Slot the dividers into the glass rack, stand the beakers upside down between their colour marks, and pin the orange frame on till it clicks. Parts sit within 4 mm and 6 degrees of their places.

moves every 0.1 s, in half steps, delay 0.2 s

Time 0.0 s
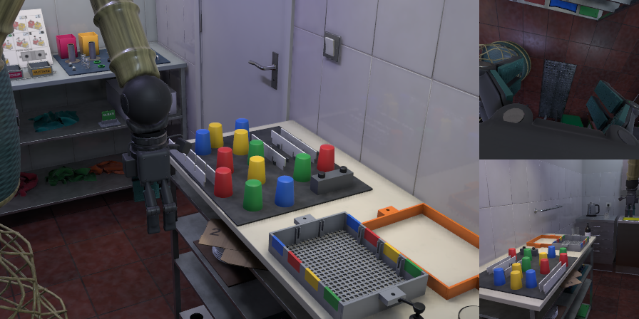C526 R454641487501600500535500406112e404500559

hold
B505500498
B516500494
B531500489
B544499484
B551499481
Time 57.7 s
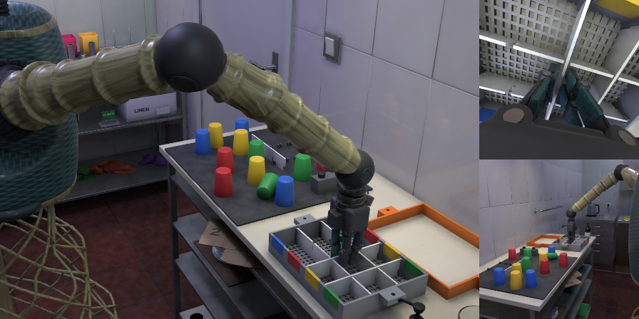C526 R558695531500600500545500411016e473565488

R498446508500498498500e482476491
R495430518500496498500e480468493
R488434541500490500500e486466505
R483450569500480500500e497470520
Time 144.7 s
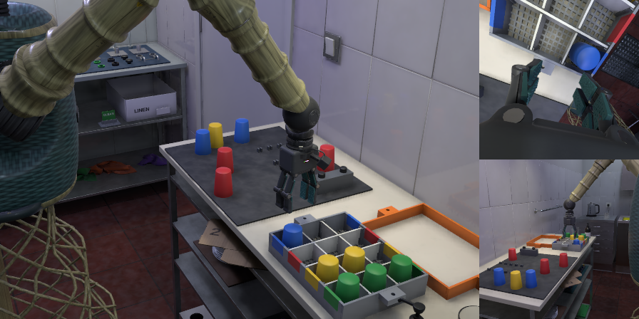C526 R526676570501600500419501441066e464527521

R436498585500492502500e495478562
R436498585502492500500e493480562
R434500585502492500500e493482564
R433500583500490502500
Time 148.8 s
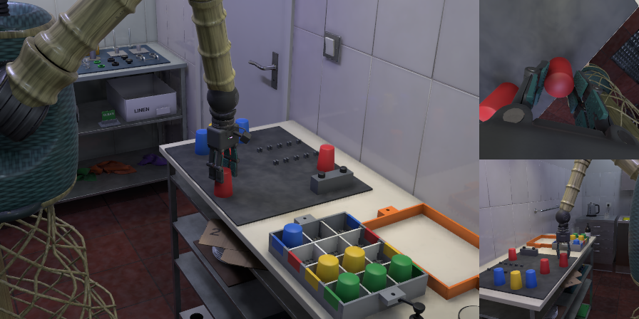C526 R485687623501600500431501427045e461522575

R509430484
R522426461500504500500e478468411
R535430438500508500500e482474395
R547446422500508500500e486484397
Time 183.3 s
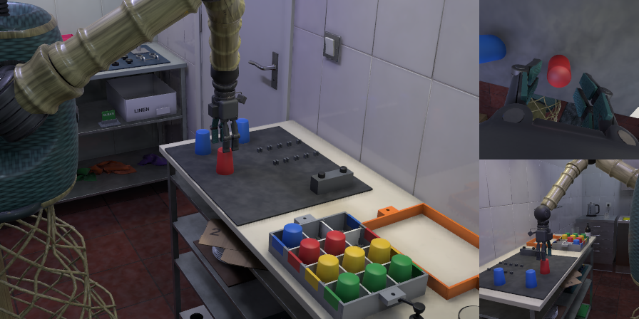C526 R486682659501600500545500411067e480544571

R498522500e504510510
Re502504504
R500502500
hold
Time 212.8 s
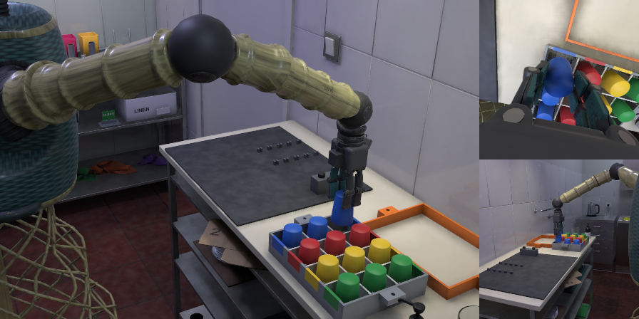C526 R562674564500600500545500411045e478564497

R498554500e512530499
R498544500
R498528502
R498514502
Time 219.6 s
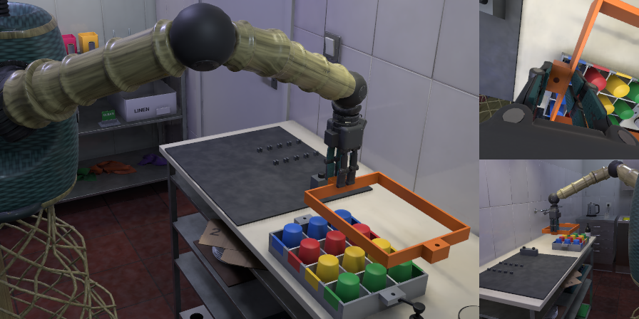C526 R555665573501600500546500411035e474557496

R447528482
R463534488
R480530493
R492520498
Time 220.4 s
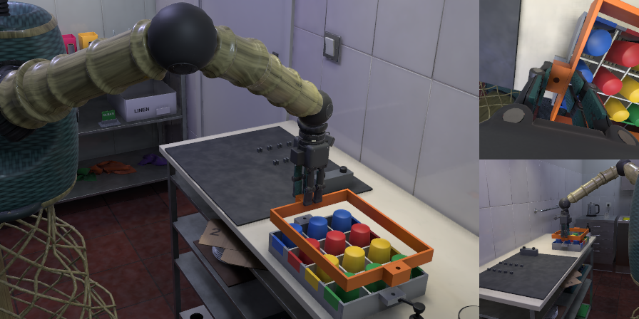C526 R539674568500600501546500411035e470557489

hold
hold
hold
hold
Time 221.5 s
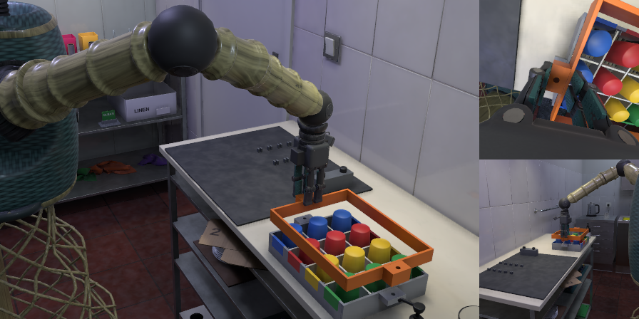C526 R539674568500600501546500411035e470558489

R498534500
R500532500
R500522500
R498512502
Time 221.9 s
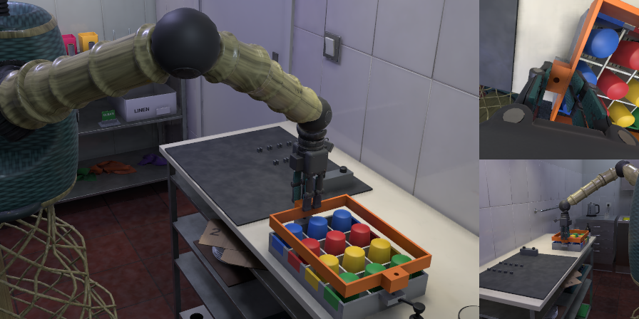C526 R539680568500600501546501411035e472560490

R498504502
hold
R500500500500500500510
R500500500500500500507
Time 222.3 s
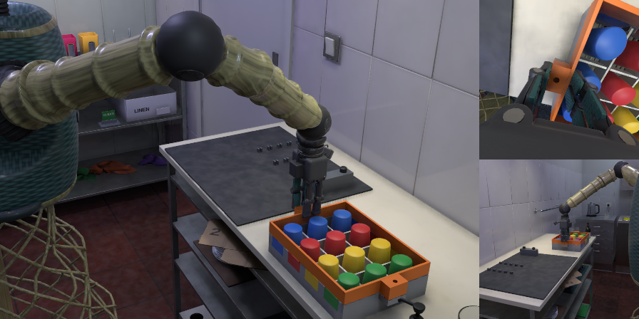C526 R539683568500600500546500411035e473561491

hold
hold
hold
hold
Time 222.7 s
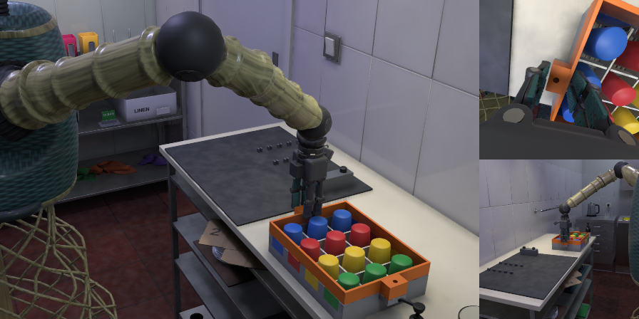C526 R539683568500600500546500411042e473561491

R498488500
R500476502
R503464514e496490502
R507460530e501490512
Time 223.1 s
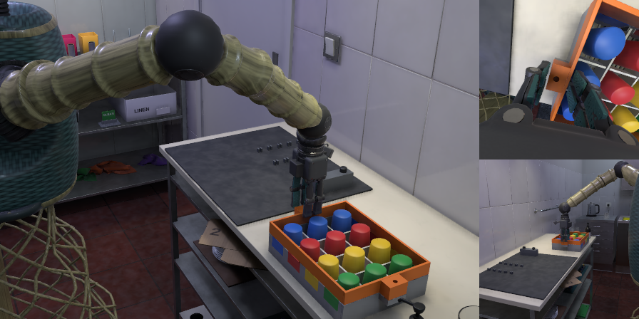C526 R539679568500600501546500411042e472559491

R514472551e516490537
R523486575e531494563
R528498591e539500578
R528500601500500500497e540504586
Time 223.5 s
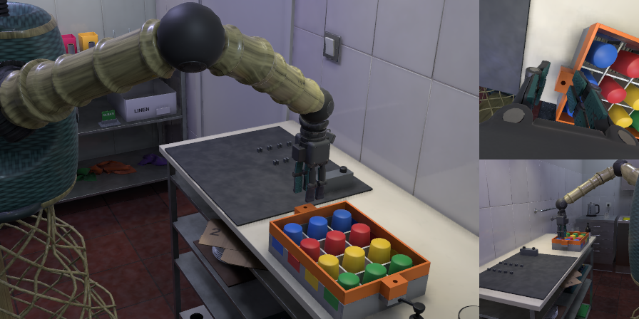C526 R542674578500600500546500411042e476557499

R530500603e538508590
R530500605e536512591
R530500603500502498500e532514589
R530500601e528516587
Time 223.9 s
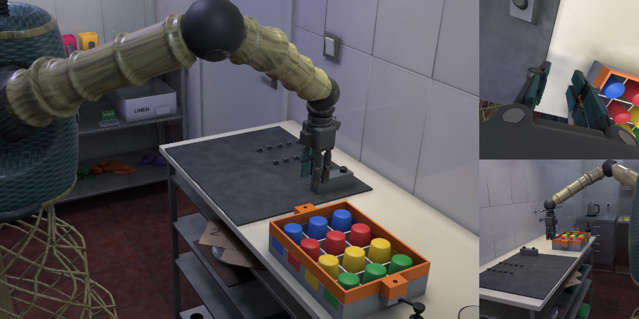C526 R549674601499600500546500411039e484559519

R528500593
R523502581
R519508563
R514516545
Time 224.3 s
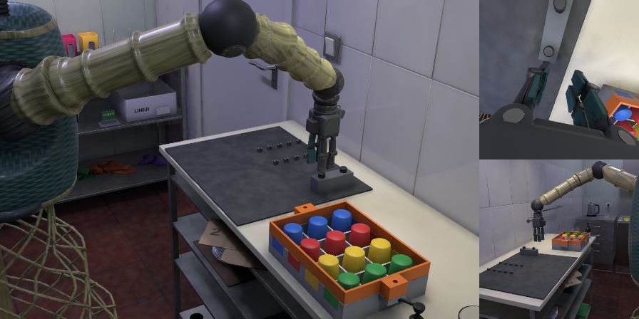C526 R556675623500600500545500411039e490563537

R509518526
R502518510e506516504
R500510500
hold
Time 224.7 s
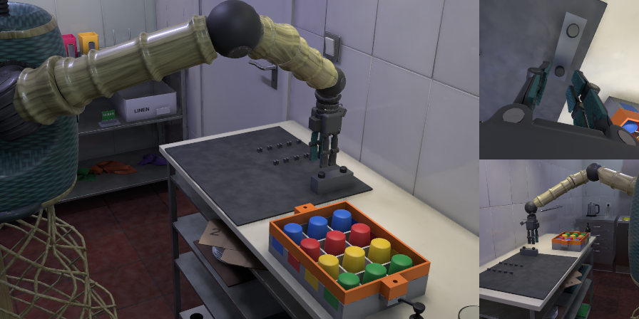C526 R558678628500600500545500411039e492567544

hold
hold
R500516500
R500532500
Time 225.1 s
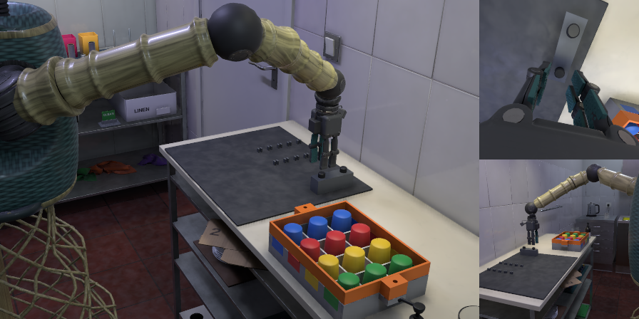C526 R558679628500600500545500411039e492567544

R500538500
R500534500
R498526500
R498518500
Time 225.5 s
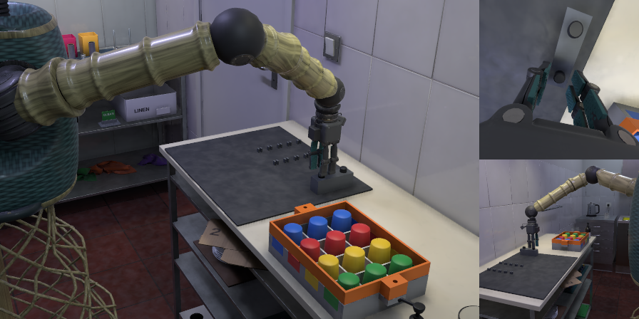C526 R558686628500600500545500411039e493570545

hold
hold
R498500502500500500461
hold
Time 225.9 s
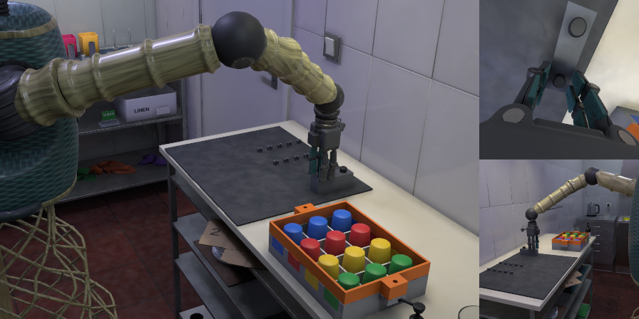C526 R558688628500600500545500411039e494572546

R500500500
hold
R500496500
R500480500e498494492
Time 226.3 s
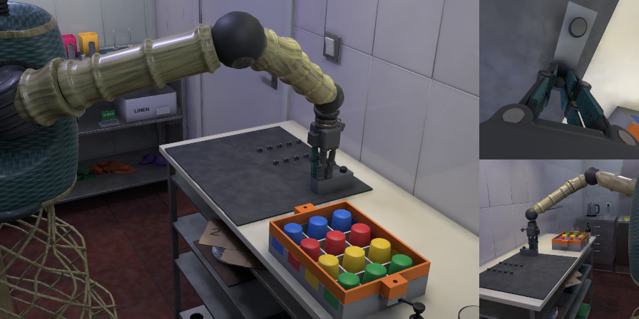C526 R558689628500600500545500411018e494572546

R498462502e493484488
R498440500e490470488
R500424498e485462485
R503422488e485464479
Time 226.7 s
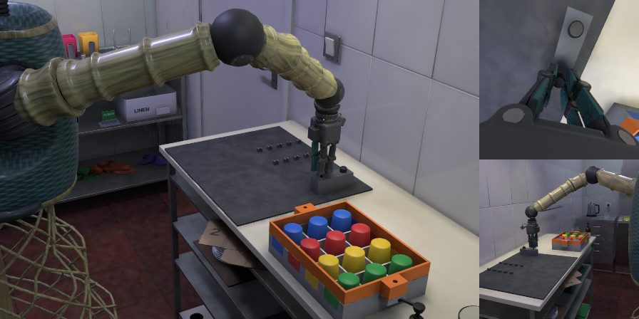C526 R558679628501600500545500411018e492568544

R505434470
R508452444
R511470419e485486435
R514486405e485496425
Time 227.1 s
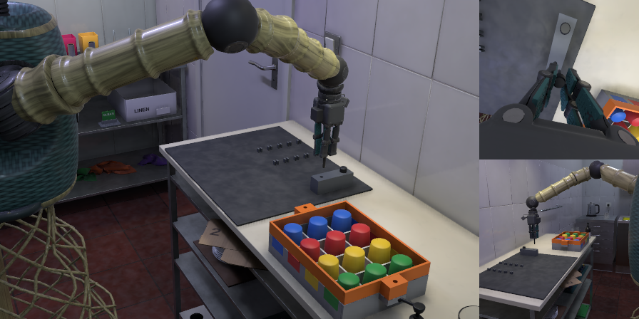C526 R559666621501600500545500411018e489560537

R518494397e483498425
R516500395e483502425
R516500395e481504427
R516498395e479504429
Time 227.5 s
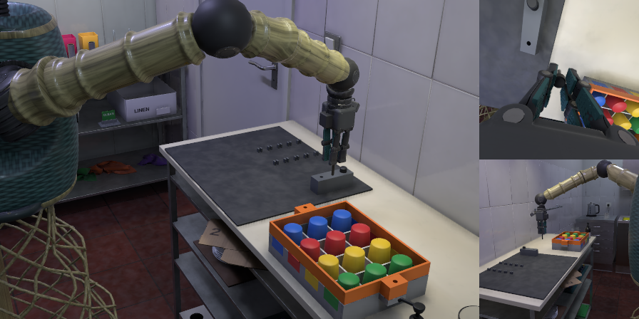C526 R562665599500600500545500411018e485560520

R514498395e477506431
R514500395e477508433
R516500397e477512437
R516498395e475510439
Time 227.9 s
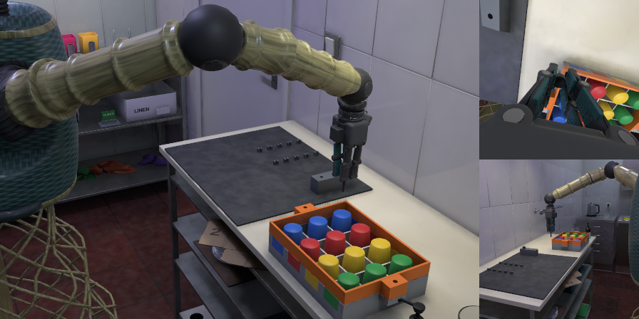C526 R565665572500600500545500411018e480562504

R516498395e475514441
R516498397
R516500395
R516498395e476516449
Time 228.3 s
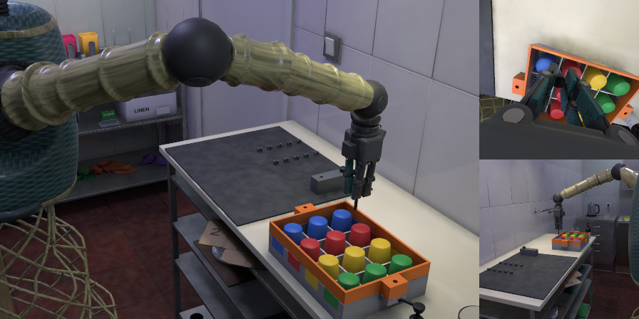C526 R569665549500600500545500411018e475565490

R514498397e476518451
R514498397e476518455
R516498397e478520459
R516498401
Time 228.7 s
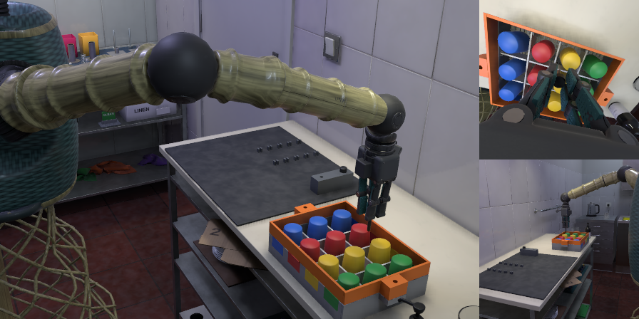C526 R572665525500600501545500411018e469569480

R512500409
R511498419
R511498429
R507498440e489516480
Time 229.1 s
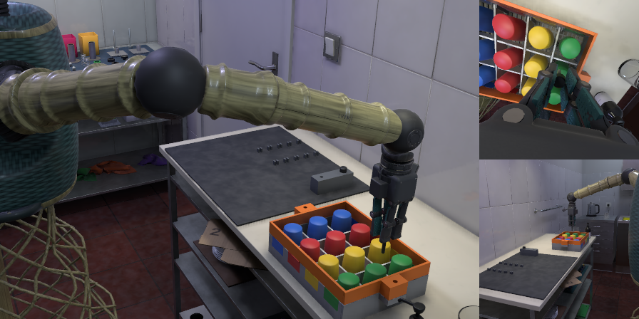C526 R575665506500600501545501411018e466572473

R506500450
R506502460
R505504472
R501508484
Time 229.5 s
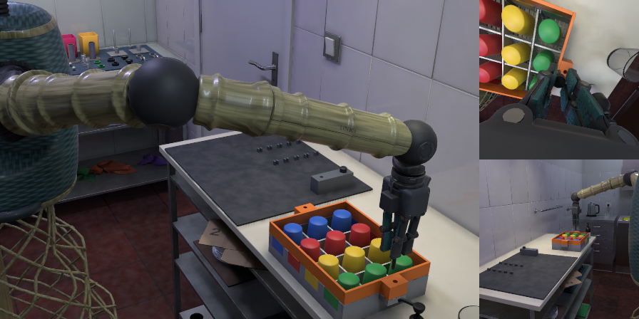C526 R577665495500600500545500411018e464575470

R500512494
hold
hold
R498498502
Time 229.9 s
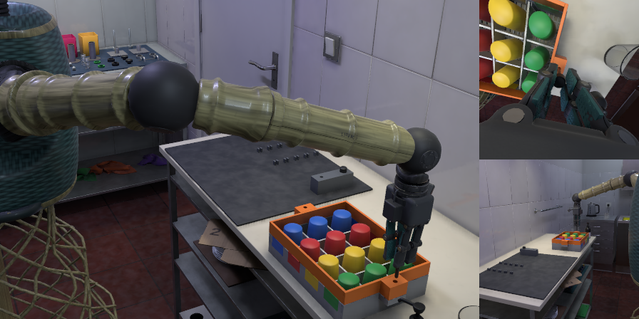C526 R577667493500600500545500411018e464576470

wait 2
R498504502
R498508502
R498514502
R498520502
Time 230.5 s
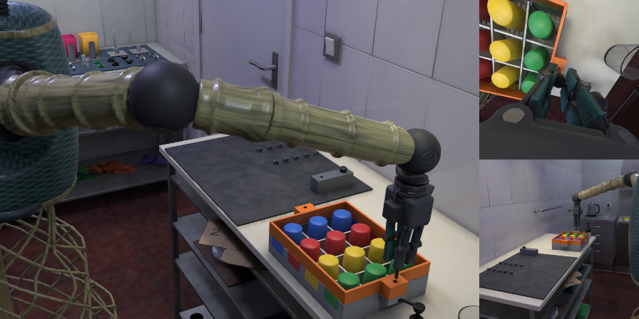C526 R577669493500600500545500411018e464576470

R498524502
R498522502
R498522502
R498524502
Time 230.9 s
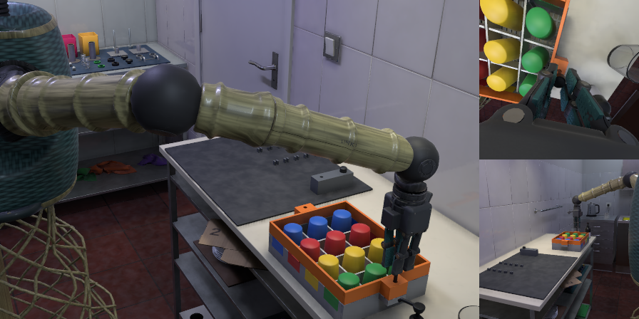C526 R577673493500600500545500411018e465578470

R498530502e504518498
R498532502
R498538502
R498546502
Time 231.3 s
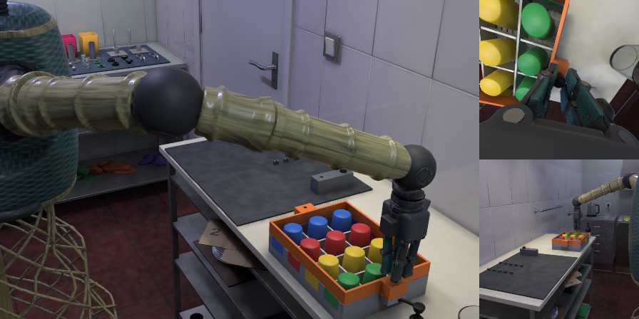C526 R577676493501600499545499411018e466579470

R500542502
R498530502
R498520502
R498510502
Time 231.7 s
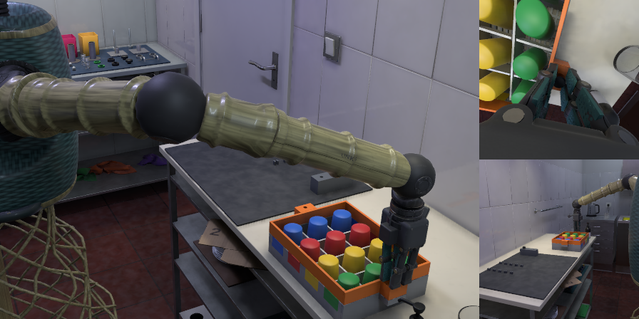C526 R577680493501600499545499411018e467581471

R498502502
R498496502
R498494504
hold
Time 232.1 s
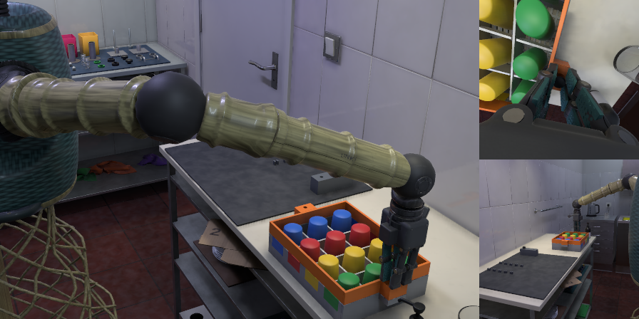C526 R577680493500600500545499411018e467580470

hold
R498498502500500500500
hold
hold
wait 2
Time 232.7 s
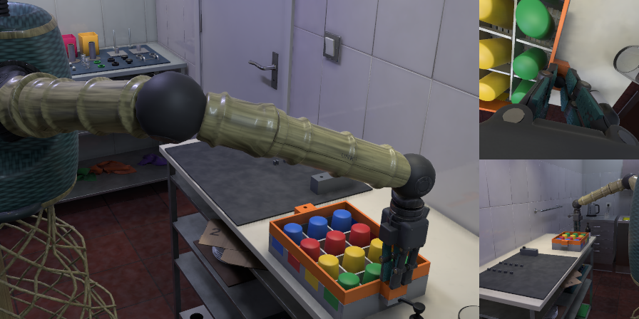C526 R577680493500600500545499411018e467580470

hold
hold
hold
R498498502500500500512
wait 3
R500494500
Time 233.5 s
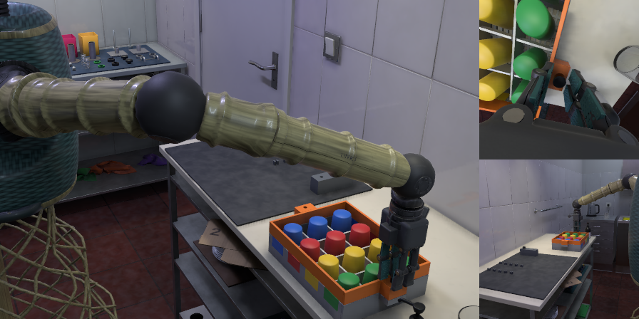C526 R577680493500600500545499411030e466580470

R500476502
R498460506
R497458514
R499462524
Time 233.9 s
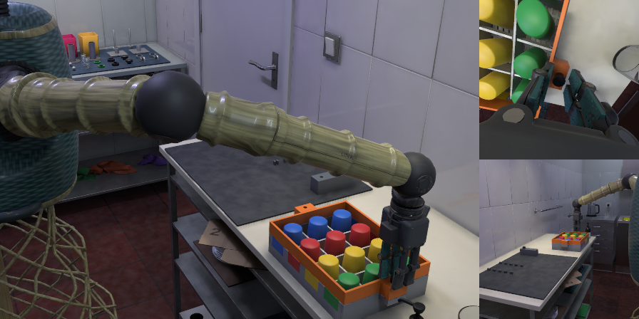C526 R577677493500600500545500411030e466578470

R500472538
R500480554e509488516
R497488574e515488523
R496492590500500500510e521484533
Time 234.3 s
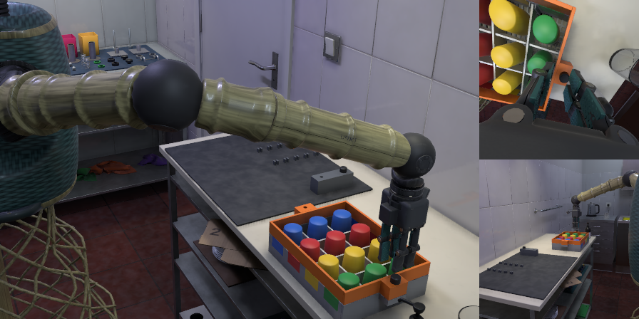C526 R577670501501600500545499411030e466575472

R498496602e524482541
R499498610e528486547
R497500612e530488551
R497498614e530488553
